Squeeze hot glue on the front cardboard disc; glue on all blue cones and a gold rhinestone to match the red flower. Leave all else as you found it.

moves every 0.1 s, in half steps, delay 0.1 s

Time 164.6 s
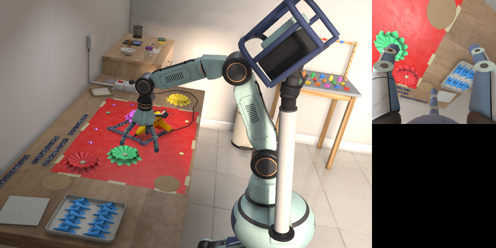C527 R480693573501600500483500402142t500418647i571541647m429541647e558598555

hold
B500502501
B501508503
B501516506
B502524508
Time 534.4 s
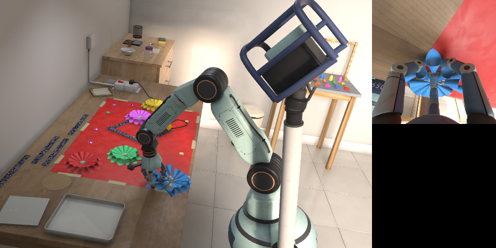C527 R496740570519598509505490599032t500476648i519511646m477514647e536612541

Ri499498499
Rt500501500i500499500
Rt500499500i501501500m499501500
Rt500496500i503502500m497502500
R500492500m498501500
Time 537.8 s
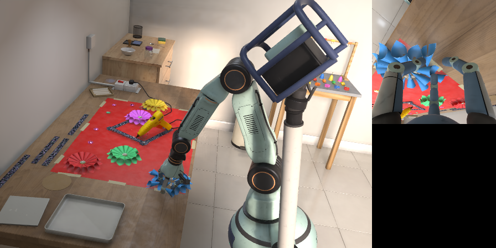C527 R509736558487598516403490479039t500472647i524514647m477514647e555597532

R484500487
R482500486
R482500486
R487492490
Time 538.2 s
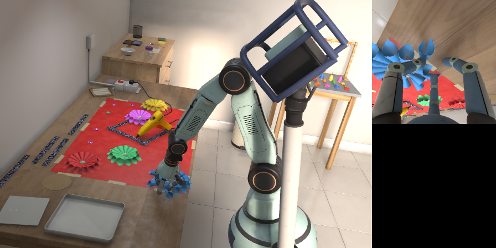C527 R505736555487598516403490479039t500473647i524514647m477514647e553598531

R494486493
R500490496
hold
hold
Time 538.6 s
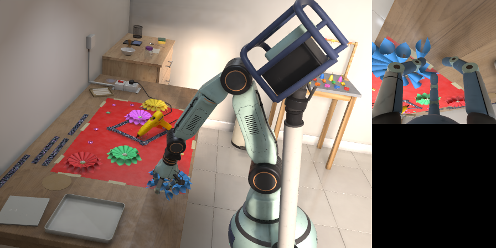C527 R504734554487598516403490479039t500473647i524514647m477514647e555597531

R506498502500510500500
R515496506500526500500
R527498509499550502500
R535500510499568502500
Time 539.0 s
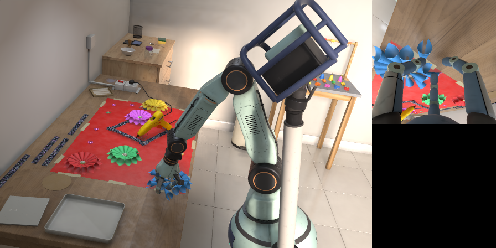C527 R508733555490598518401490500039t500473647i524514647m477514647e556597530

R527502509500554500500
R517504505500532500500
R507502503500514500500
R502500501
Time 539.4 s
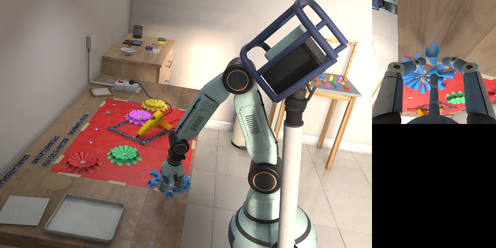C527 R512734556495598520404489527039t500473647i524514647m477514647e556596530

hold
hold
R500496500497514501500
R501492498494530504500
R501492498488556508500
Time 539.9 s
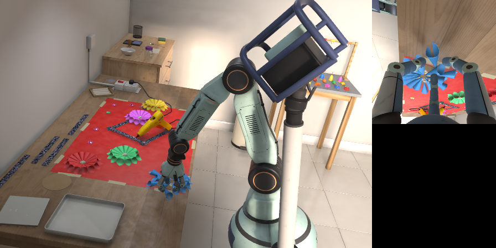C527 R512733556495598519407489534039t500473647i524514647m477514647e557596530

R501494498485580511500
R501494498483592510500
R501496496482596508500
R500498496483596504500
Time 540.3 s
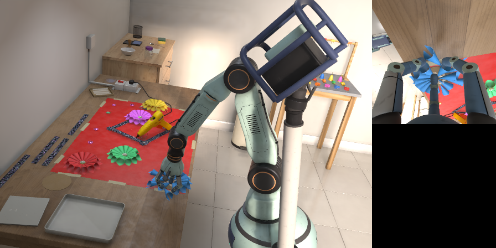C527 R512732556497599510445490583039t500473647i524514647m477514647e558596532

R501498496484596502500
R501500496485596500500
R501500496486596499500
R500500496487596495500
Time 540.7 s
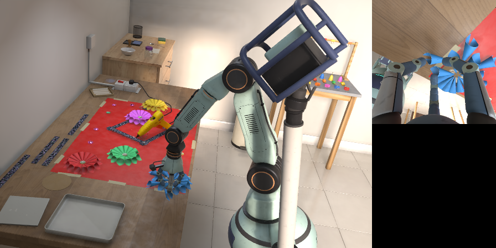C527 R513732554500600500515500599039t500473647i524514647m477514647e557597533

R501500496486596492500
R501500496487594490500
R501502496488598487500
R501502496490596483500
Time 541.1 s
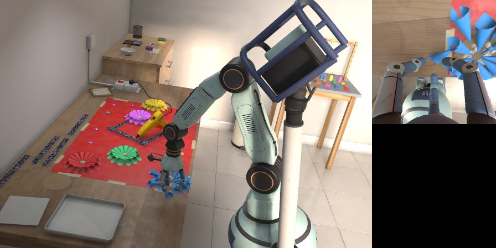C527 R513731553502599489577505563039t500473647i524514647m477514647e555598536

R501502496490596481500
R500504496490594481500
R500506496491588479500
R501508496493562484500
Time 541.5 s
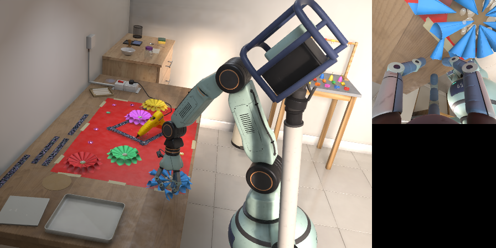C527 R513732552505598479600494496039t500473647i524514647m477514647e552600539

R501510498497532490500
R501506498498514495500
hold
hold
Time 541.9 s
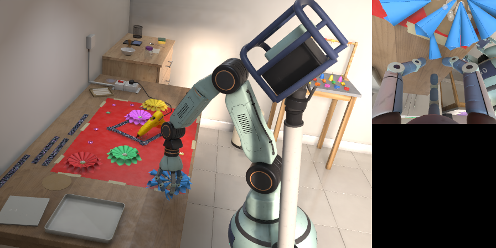C527 R513734551506597475595487473039t500473647i524514647m477514647e550601540

R504502500501490503500
R509508499501484503500
R506516500500488500500
R502522501
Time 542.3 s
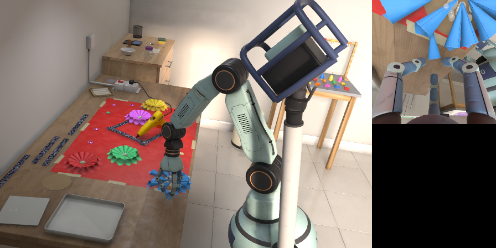C527 R514735551507597476597488480039t500473647i524514647m477514647e549602540

R498522499
R498520499
R500516500
hold
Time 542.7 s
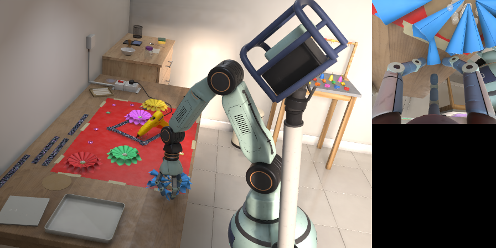C527 R514739551508597475597487481039t500473647i524514647m477514647e546604542

R500502500
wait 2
Rt500502501i499499501
Rt500502500i497498499
Rt500502500
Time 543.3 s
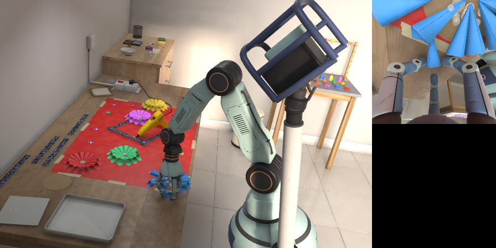C527 R514740551508597475597488481037t500474647i523513647m477514647e546604542

Rt500503500i496498499
Rt500503500i497498499
Rt500503500i497498499
Rt500503500i497498499
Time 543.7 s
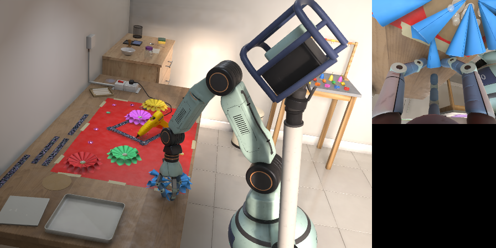C527 R514740551507597475597488481034t500476647i520512646m477514647e546604542

Rt500503500
hold
Ri498497499
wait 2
R501500496
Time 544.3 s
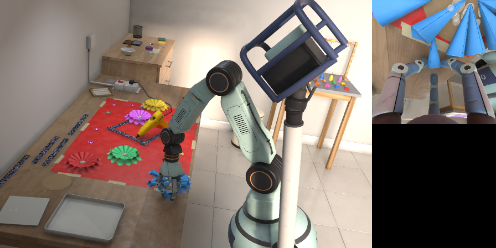C527 R514740551507597475597488481033t500477648i520512646m477514647e546604542

R504498491
R505496487
R505494487
R504496491
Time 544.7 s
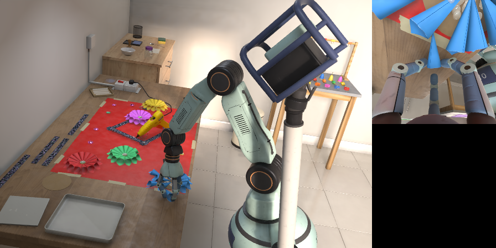C527 R515739549507597476597488481033t500477648i520512646m477514647e547603540

hold
hold
hold
R500492500
R499482502500502500500
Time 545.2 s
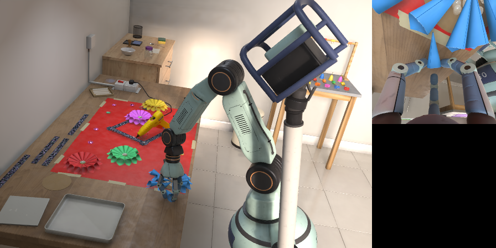C527 R515739548508597475597488481033t500477648i520512646m477514647e548602540

R494468509502516501500
R491462518502534501500
R484484528500562500500
R480510533498580499500
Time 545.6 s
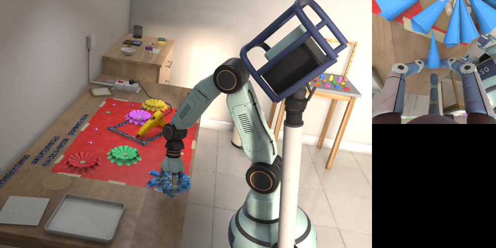C527 R514732551502597475592488463033t500477648i520512646m477514647e553600539

R486520525498558499500
R496518509500524500500
R499510502
R500504500
